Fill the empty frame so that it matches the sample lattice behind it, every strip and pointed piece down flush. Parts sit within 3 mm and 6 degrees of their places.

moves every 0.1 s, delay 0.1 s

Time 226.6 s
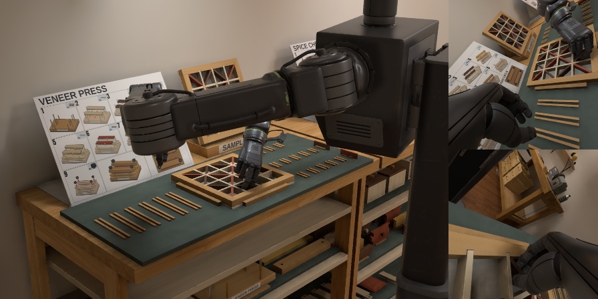C520 R515666630471596494501494400006t512530605i518548605m504549605r492533556l482533551e585590679 L461634596500600500498500400013t513473605i520448606m505448605r492466556l482467550e471580500

R504481503500501500500
R510478512499504499500i501501500m501501500
R517477522499507499500m501501500
R526483535499509499500t501500500e538483507
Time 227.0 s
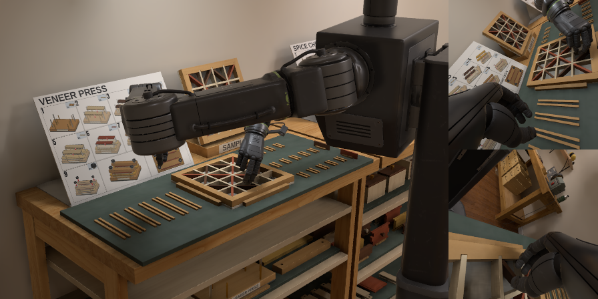C520 R516660631471596495499494400011t512527605i518551605m504551605r492533556l482533551e588587680 L461634596500600500498500400013t513473605i520448606m505448605r492466556l482467550e471580500

R533491544499511499500i501500501
R537497549498512498500
R538499551498513498500
R538500551499513498500
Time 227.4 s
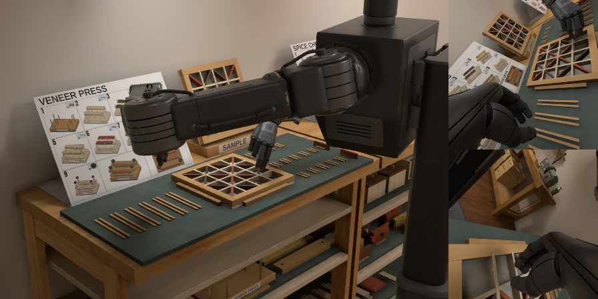C520 R526656645472596497487493401012t513527605i520552606m505551605r492533556l482533551e603582682 L462634596500600500498500400013t513473605i520448606m505448605r492466556l482467550e471580500

R538500551499513498500
R538500551499513498500
R538499552499513498500
R538499552499513499500
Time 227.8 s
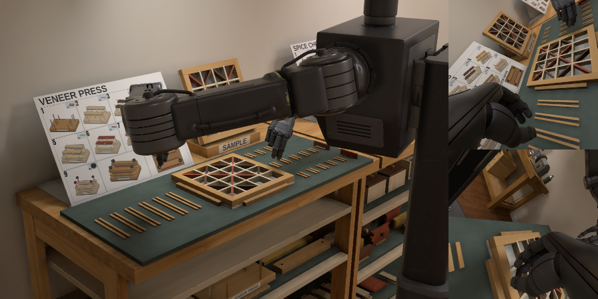C520 R539656663474596499471491405011t513527605i520551606m505551605r492533556l482533551e618578680 L462634596500600500498500400013t513473605i520448606m505448605r492466556l482467550e471580500

R538499551499513499500
R538499551499513498500
R538500551499513498500
R538501551499513498500
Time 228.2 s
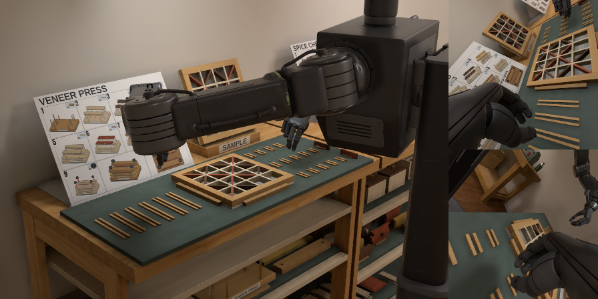C520 R552656682475597501457490410011t513527605i520551606m505551605r492533556l482533551e627575678 L462634596500600500498500400013t513473605i520448606m505448605r492466556l482467550e471580500

R538502551499513498500
R538505551500513498500
R537507550500513498500
R533509545500513498500
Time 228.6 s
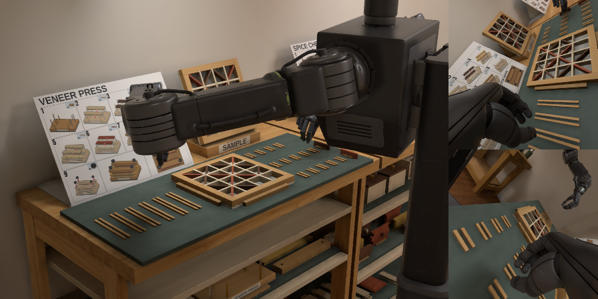C520 R565657700477597503443489419011t513527605i520551606m505551605r492533556l482533551e629574677 L462634596500600500498500400013t513473605i520448606m505448605r492466556l482467550e471580500

R529509539499512498500e487507504
R522508529500510499500
R514506519500508499500
R508504510
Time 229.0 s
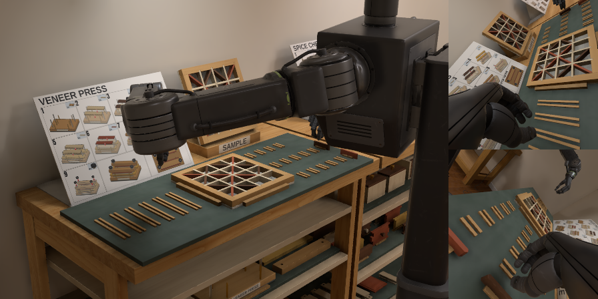C520 R575660715479598504432489428011t513527605i520551606m505551605r492533556l482533551e626577678 L462634596500600500498500400013t513473605i520448606m505448605r492466556l482467550e471580500

hold
hold
hold
hold
hold
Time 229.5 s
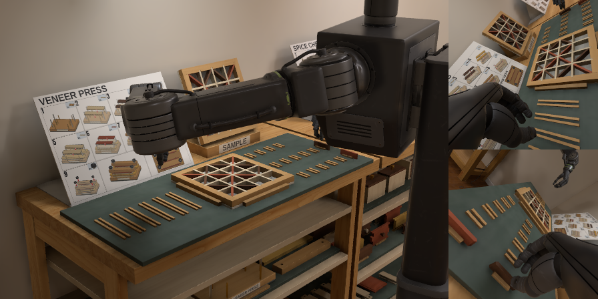C520 R577661717480598505429490431011t513527605i520551606m505551605r492533556l482533551e625578678 L462634596500600500498500400013t513473605i520448606m505448605r492466556l482467550e471580500

R500498498
R499498497
hold
R500499498500501500500
hold
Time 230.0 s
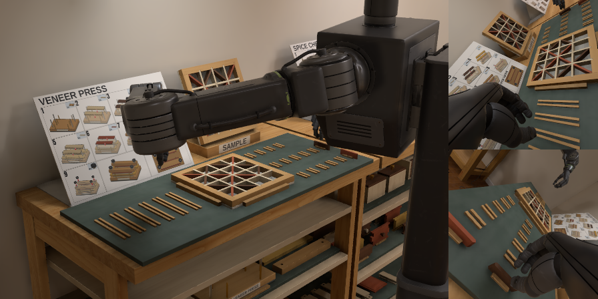C520 R577661717480598506429490431011t513527605i520551606m505551605r492533556l482533551e625577678 L462634596500600500498500400013t513473605i520448606m505448605r492466556l482467550e471580500

hold
R500507498
R500514498
R500516498
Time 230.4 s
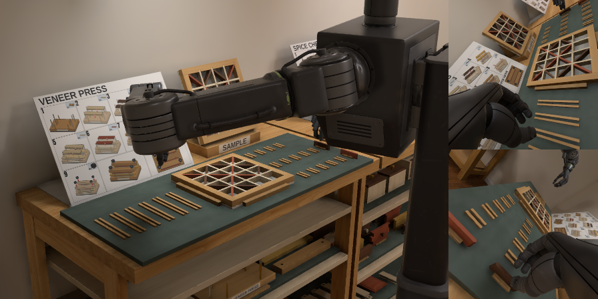C520 R577662717480598505428489431011t513527605i520551606m505551605r492533556l482533551e625578678 L462634596500600500498500400013t513473605i520448606m505448605r492466556l482467550e471580500

R500514498
hold
hold
hold
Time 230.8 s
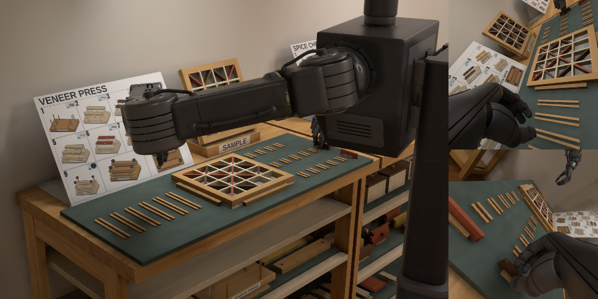C520 R577667717480598505428489431011t513527605i520551606m505551605r492533556l482533551e622581678 L462634596500600500498500400013t513473605i520448606m505448605r492466556l482467550e471580500

hold
Rt500504500i499497499m499497499
hold
Rt500505499i499497499m499497499
Rt501505499i499497499m499497499
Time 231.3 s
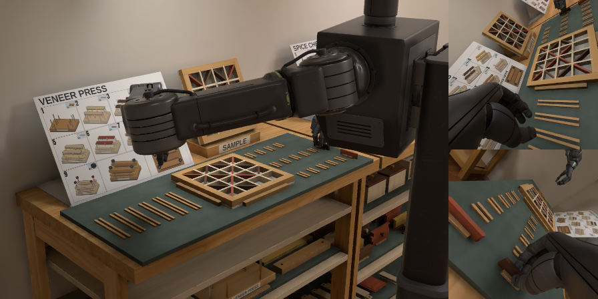C520 R577667717480598506428490431006t513530605i519549605m504549604r492533556l482533551e622581678 L462634596500600500498500400013t513473605i520448606m505448605r492466556l482467550e471580500

Rt501505499
Rt500505499i499498500m500497500
Rt500506499i499498500
Rt500506499
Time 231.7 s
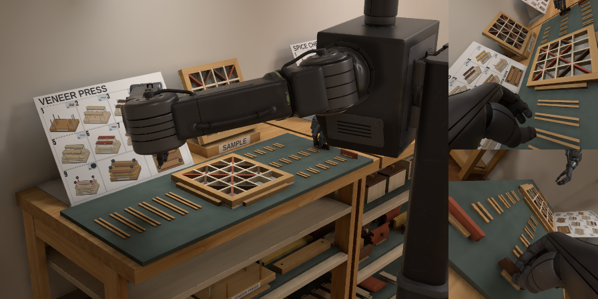C520 R577667717480598506428490431003t513532605i518548605m503548604r492533556l482533551e622581678 L462634596500600500498500400013t513473605i520448606m505448605r492466556l482467550e471580500

Rt500507498i499497499m500496498
R500500499t500508498i499496499
hold
Ri500495499m500496498
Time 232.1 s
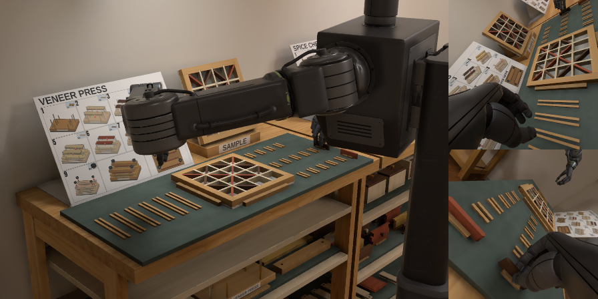C520 R577667717480598506428490431002t512532605i517547605m503547604r492533556l482533551e622581678 L462634596500600500498500400013t513473605i520448606m505448605r492466556l482467550e471580500

hold
hold
R500495498
R500489498
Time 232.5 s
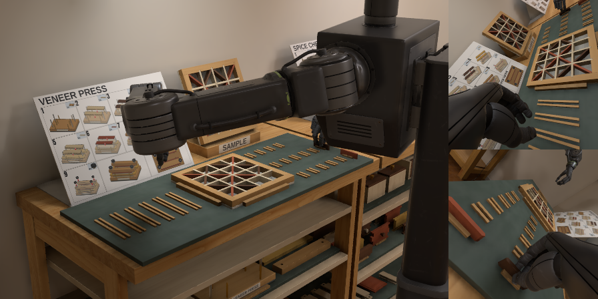C520 R577667717480598506428490431002t512532605i517547605m503547604r492533556l482533551e622581679 L462634596500600500498500400013t513473605i520448606m505448605r492466556l482467550e471580500

R498483495501502500500
R495479490501504500500
R489477481501507500500
R482476471501510500500
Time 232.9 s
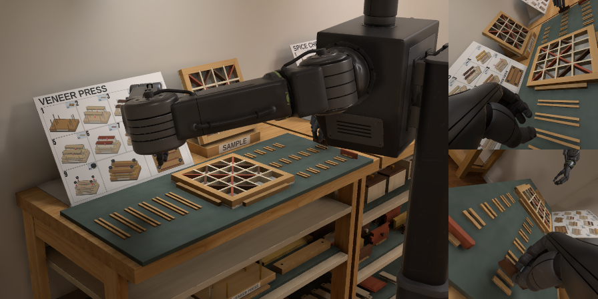C520 R576661715481598507426490433002t512532605i517547605m503547604r492533556l482533551e626577678 L462634596500600500498500400013t513473605i520448606m505448605r492466556l482467550e471580500

R475481461502512500500
R469485453502513500500
R466492448502513501500
R465496446502513501500
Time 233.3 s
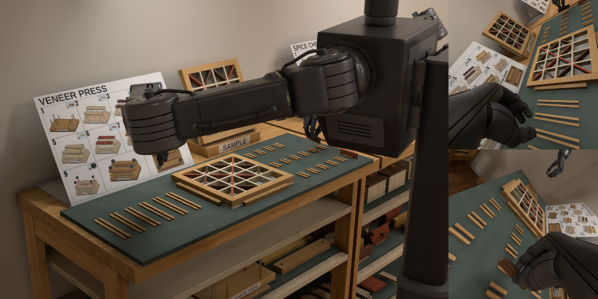C520 R567656702483598512417493444002t512532605i517547605m503547604r492533556l482533551e636570674 L462634596500600500498500400013t513473605i520448606m505448605r492466556l482467550e471580500

R465498445502513501500
R466499446502512500500
R469498452502511501500
R472498458501509502500
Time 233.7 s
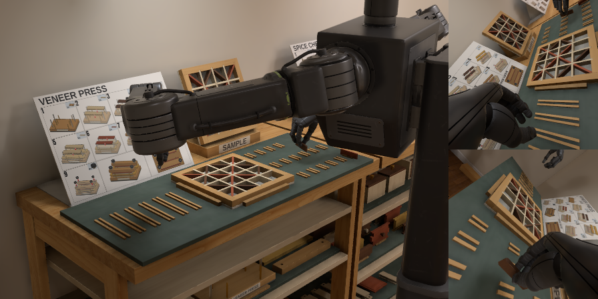C520 R556656685487598518410495457002t512532605i517547605m503546604r492533556l482533551e638568673 L462634596500600500498500400013t513473605i520448606m505448605r492466556l482467550e471580500

R475498463501508502500
R475498463501508501500
R475499461501509501500
R472499459502510501500
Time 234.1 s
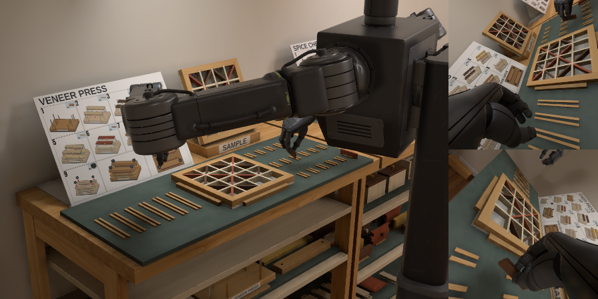C520 R547656672488597520406495466002t512532605i517547605m503546604r492533556l482533551e635570674 L462634596500600500498500400013t513473605i520448606m505448605r492466556l482467550e471580500

R469499455502512501500
R466498452503513501500
R464498449503514502500
R465500449503513501500
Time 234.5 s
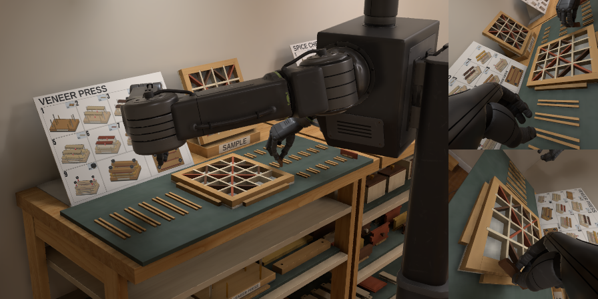C520 R536656657491597524402496479002t512532605i517547605m503546604r492533556l482533551e626579677 L462634596500600500498500400013t513473605i520448606m505448605r492466556l482467550e471580500

R468503453503513501500
R473506459502513501500
R481507469502511500500
R488506479502508500500
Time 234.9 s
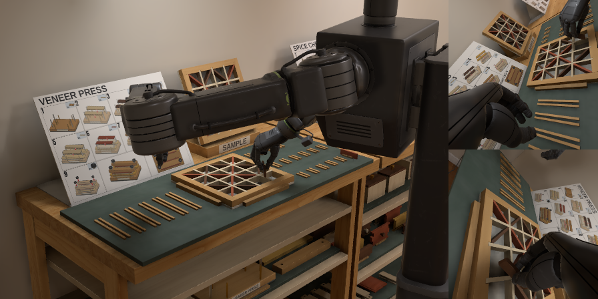C520 R525657641494596528400495495002t512532605i517547605m503546604r492533556l482533551e610595677 L461634596500600500498500400013t513473605i520448606m505448605r492466556l482467550e471580500

R494503488
R498501495501502500500
hold
hold
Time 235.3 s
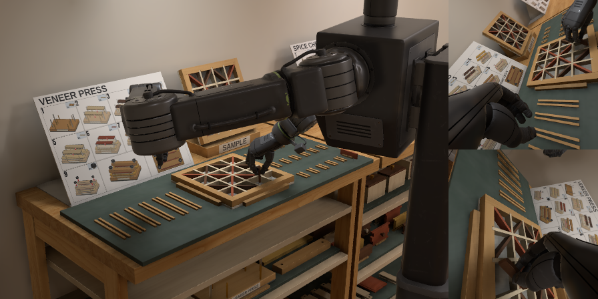C520 R523658638496595530400496500002t512532605i517547605m503546604r492533556l482533551e603602675 L461634596500600500498500400013t513473605i520448606m505448605r492466556l482467550e471580500

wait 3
R501500500
hold
hold
R502500500499500501500
R502502500498500503500
R503503501496500506500
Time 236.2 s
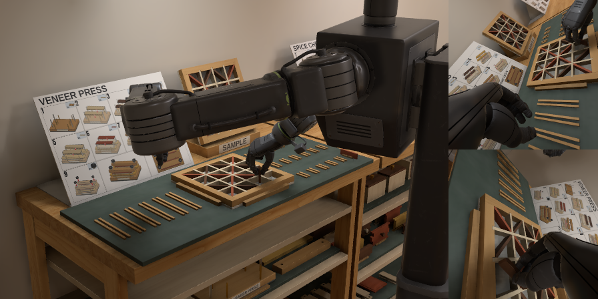C520 R523659638495596529400495500002t512532605i517547605m503546604r492533556l482533551e603602675 L461634596500600500498500400013t513473605i520448606m505448605r492466556l482467550e471580500

R503504501
R502505500498500503500
R501505499
R501505497
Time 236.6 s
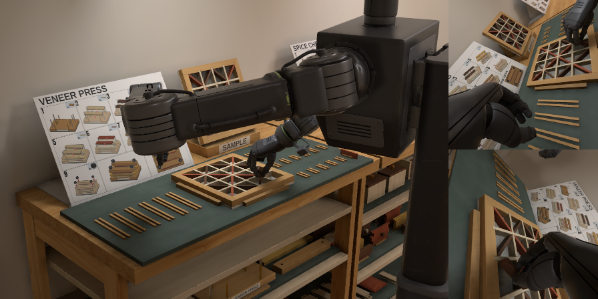C520 R524660638491596526400490500002t512532605i517547605m503546604r492533556l482533551e607602675 L462634596500600500498500400013t513473605i520448606m505448605r492466556l482467550e471580500

R501504498
R501504498
R500504500499500500500
R500504500497500500500
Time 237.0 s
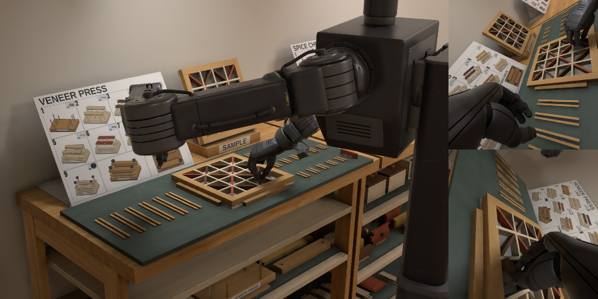C520 R523662638491596526400490500002t512532605i517547605m503546604r492533556l482533551e607603674 L461634596500600500498500400013t513473605i520448606m505448605r492466556l482467550e471580500

R500505501495500500500
R501506501494500501500
R501507502494500501500
R502506501495500501500
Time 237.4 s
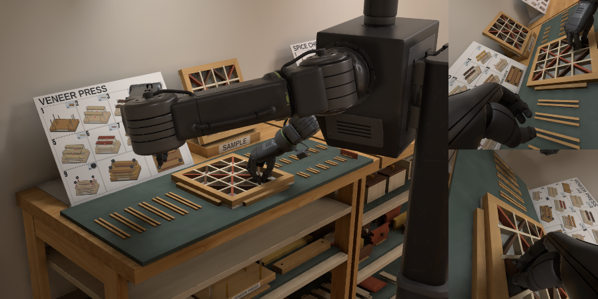C520 R523664638490597520401490501002t512532605i517547605m503546604r492533556l482533551e607602674 L461634596500600500498500400013t513473605i520448606m505448605r492466556l482467550e471580500

R501504501
hold
hold
hold
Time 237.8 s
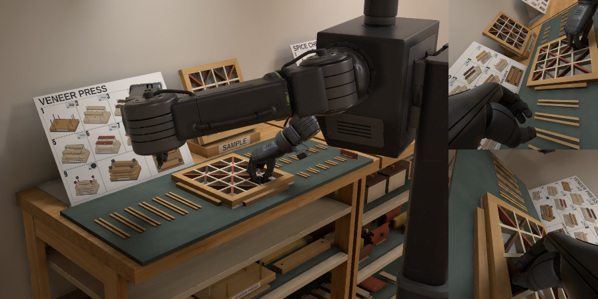C520 R523665638490598517401489501002t512532605i517547605m503546604r492533556l482533551e609602674 L461634596500600500498500400013t513473605i520448606m505448605r492466556l482467550e471580500

Rt500501499i500498499m500498499
R502501500t500501500i500499500m500499500
Rt500499500i500501500m500501500
R502500499t500499500i500502500m500502500
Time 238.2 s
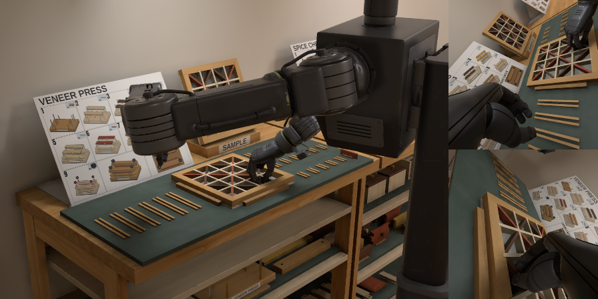C520 R523665638490598517401489501003t512531605i518547606m503546604r492533556l482533551e609602674 L461634596500600500498500400013t513473605i520448606m505448605r492466556l482467550e471580500

R502496499t500498500i500503500m500503500e497495503
R502491499t500497500i499503500m500503500e498493504
R503485501t500496500i499504500m499504500
R505481503500499500500t500496500i501502500m500503501
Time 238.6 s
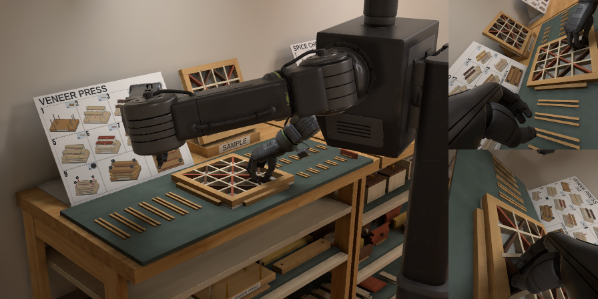C520 R524664638490598517401489501009t512529605i517550606m503550604r492533556l482533551e608600675 L461634596500600500498500400013t513473605i520448606m505448605r492466556l482467550e471580500

R512478509500496500500t501498499i502501500m501501501
R522478517500493500500
R534485527501490500500i502500500m502499501
R542492534501488500500t500501500
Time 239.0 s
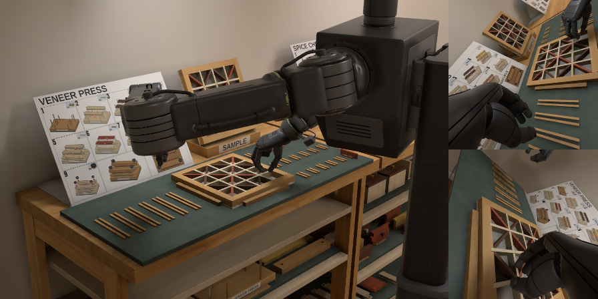C520 R529657642489598516401489496013t513526605i519552606m504552605r492533556l482533551e614594677 L461634596500600500498500400013t513473605i520448606m505448605r492466556l482467550e471580500

R547497538501487500500m501500500
R549499539501486500500
R549500539501486500500
R549500538500486500500
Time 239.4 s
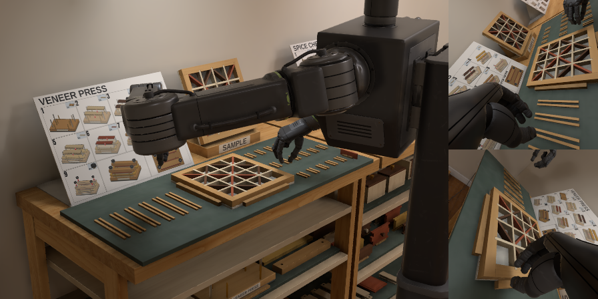C520 R544656655486598516403490480012t513527605i520552606m505551605r492533556l482533551e630577676 L462634596500600500498500400013t513473605i520448606m505448605r492466556l482467550e471580500

R543500534500488501500
R536499530501491501500
R531499527501492501500
R534500528501491501500
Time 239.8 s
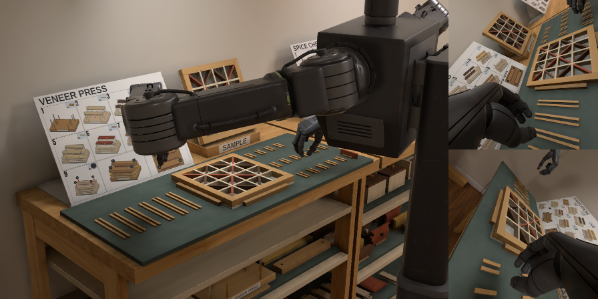C520 R559656667483598514406489467012t513527605i520552606m505552605r492533556l482533551e639563672 L462634596500600500498500400013t513473605i520448606m505448605r492466556l482467550e471580500

R539500531501488500500e481465505
R545500535501486500500
R548502537501486500500
R549505538501486500500
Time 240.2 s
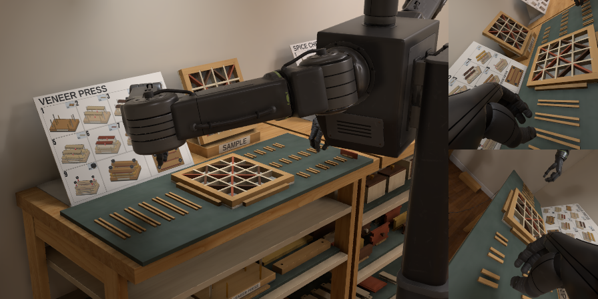C520 R572656679480597513412489454012t513527605i520552606m505552605r492533556l482533551e634552673 L461634596500600500498500400013t513473605i520448606m505448605r492466556l482467550e471580500

R550508538501486500500
R547510535501486500500
R541510531501486499500
R532509524501488499500
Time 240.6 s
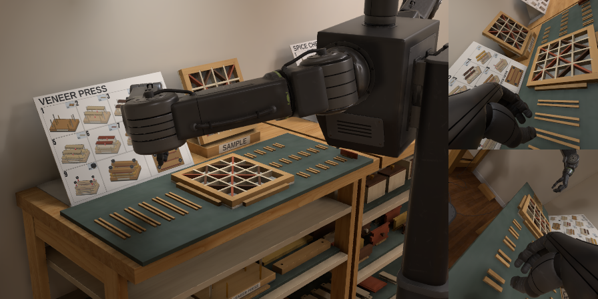C520 R588659692477597510421488440012t513527605i520552606m505552605r492533556l482533551e632552674 L462634596500600500498500400013t513473605i520448606m505448605r492466556l482467550e471580500

R523507517501491499500
R514505509501494500500
hold
hold
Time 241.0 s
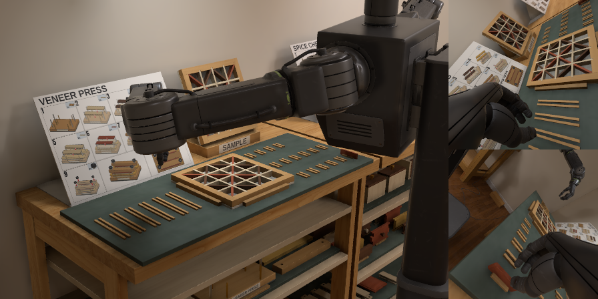C520 R596661698477597509428489431012t513527605i520552606m505552605r492533556l482533551e632558675 L462634596500600500498500400013t513473605i520448606m505448605r492466556l482467550e471580500

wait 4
R500499498
hold
hold
hold
R500506498
R499513498
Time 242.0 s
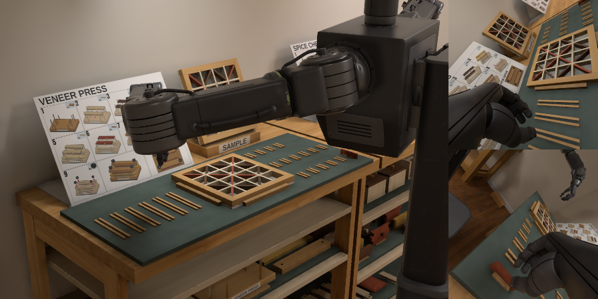C520 R596661698477597509428489431012t513527605i520552606m505552605r492533556l482533551e632559675 L462634596500600500498500400013t513473605i520448606m505448605r492466556l482467550e471580500

R499516498500500499500
R500513498
R500508498
hold
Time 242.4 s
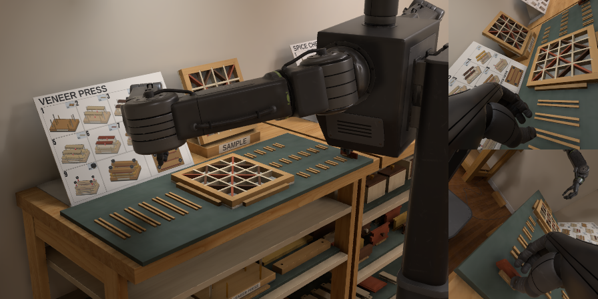C520 R595666698477597509428489431012t513527605i520552606m505552605r492533556l482533551e633564675 L462634596500600500498500400013t513473605i520448606m505448605r492466556l482467550e471580500

hold
hold
R501499499t500504500i499498500m499498500
Rm499497499
Rt500505500i499497500m499497499
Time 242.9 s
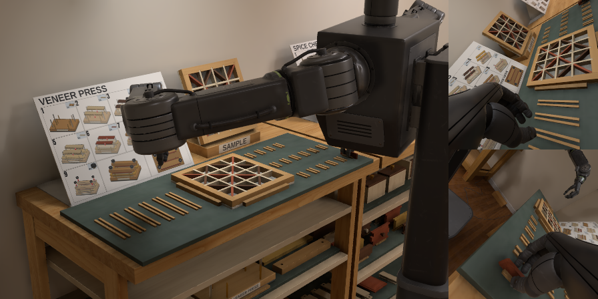C520 R595667698478597509428490431011t513528605i520552606m505551605r492533556l482533551e634565675 L462634596500600500498500400013t513473605i520448606m505448605r492466556l482467550e471580500

Rt501505499i499497499m499496499
Ri499496499
Rt501508498i499496499m500497499
Rm500496499
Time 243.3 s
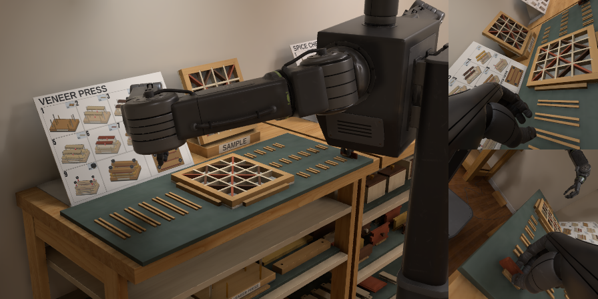C520 R596667698478597509428490431004t513531605i518548605m503548604r492533556l482533551e634565675 L462634596500600500498500400013t513473605i520448606m505448605r492466556l482467550e471580500

Rt500508498i499496499
Rt500509497i499496498m500496498
Rt499509497i499496498m500496498
Ri500496498
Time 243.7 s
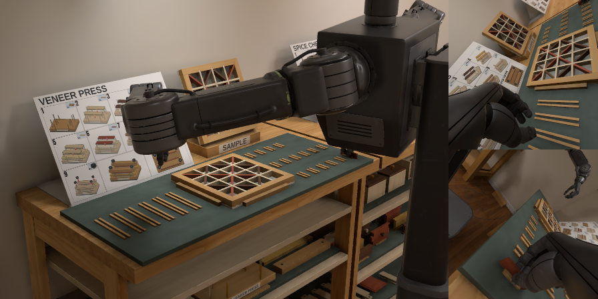C520 R596667698478597509428490431003t513531605i518547605m503547604r492533556l482533551e634565675 L462634596500600500498500400013t513473605i520448606m505448605r492466556l482467550e471580500

Rm501496498
hold
hold
R500494499
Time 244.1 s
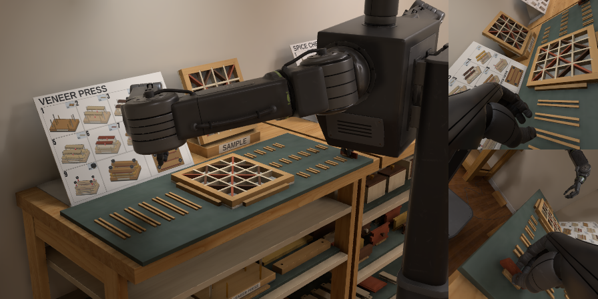C520 R596667698478597509428490431002t512531605i518546604m504546604r492533556l482533551e634565675 L462634596500600500498500400013t513473605i520448606m505448605r492466556l482467550e471580500

R499489498
R497483496501498501500
R492479492501495501500
R484477484501491501500
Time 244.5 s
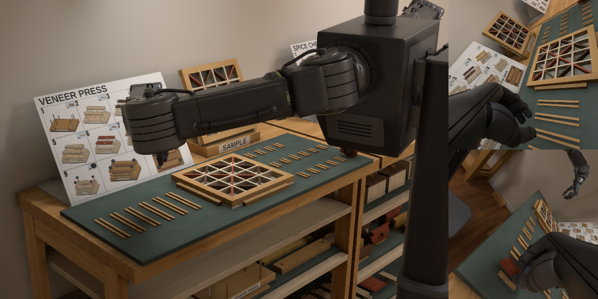C520 R595664698477597509429490431002t512532605i518546604m504546604r492533556l482533551e633561675 L462634596500600500498500400013t513473605i520448606m505448605r492466556l482467550e471580500

R474477477501487501500
R463481468501484502500
R455486462502483502500
R450492458502483502500e490498504
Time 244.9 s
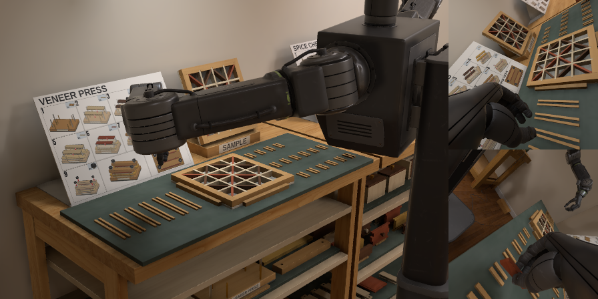C520 R587657691475597507439490421002t512532605i518546604m504546604r492533556l482533551e630554675 L462634596500600500498500400013t513473605i520448606m505448605r492466556l482467550e471580500

R449496456502483502500e488506506
R448498455501483502500e486514508
R448499456501483502500e484518509
R448498457501484502500e475516511
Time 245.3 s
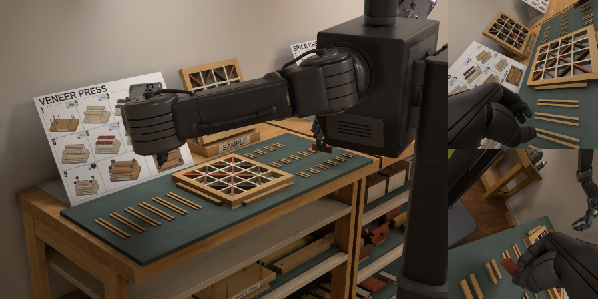C520 R569656677472596504456491410002t512532605i518546604m504546604r492533556l482533551e626555677 L462634596500600500498500400013t513473605i520448606m505448605r492466556l482467550e471580500

R448499457502484503500e460509513
R448500457502484503500e445503513
R448502456501484503500e435501510
R452505457500483503500e421493504 Le500499500
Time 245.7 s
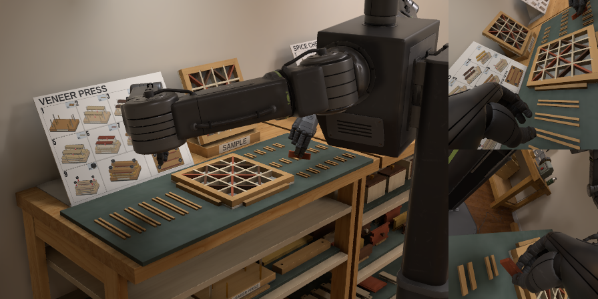C520 R551655662470595501475493403002t512532605i518546604m504546604r492533556l482533551e614557681 L462634596500600500498500400013t513473605i520448606m505448605r492466556l482467550e471580500

R460507462500483502500e402482493
R471508470500485502500e397475481
R480507482501490502500e407477472
R487504492502495502500e438486476
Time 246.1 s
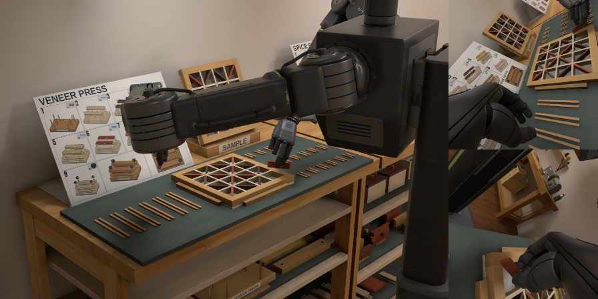C520 R538657650469595495493493401002t512532605i518546604m504546604r492533556l482533551e583552680 L461634596500600500498500400013t513473605i520448606m505448605r492466556l482467550e470579500

R494501498502498502500e469493486
R499500500
hold
hold
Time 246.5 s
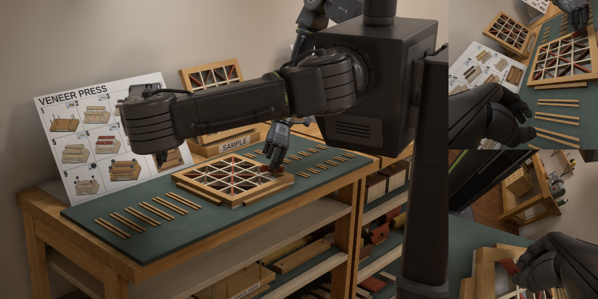C520 R533659647468594494500494400002t512532605i518546604m504546604r492533556l482533551e568548674 L461634596500600500498500400013t513473605i520448606m505448605r492466556l482467550e470579500

hold
L500500499
hold
hold
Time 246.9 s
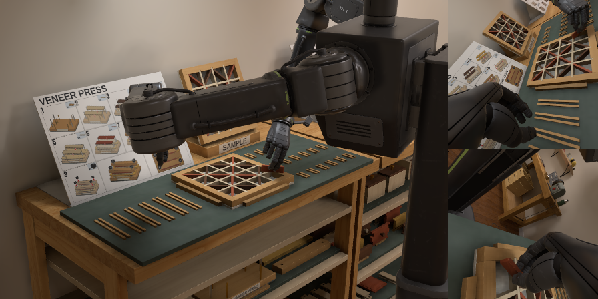C520 R533659647468594494500494400002t512532605i518546604m504546604r492533556l482533551e568548674 L461634596500600500498500400013t513473605i520448606m505448605r492466556l482467550e471579500

R501500500
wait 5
R502500500
hold
hold
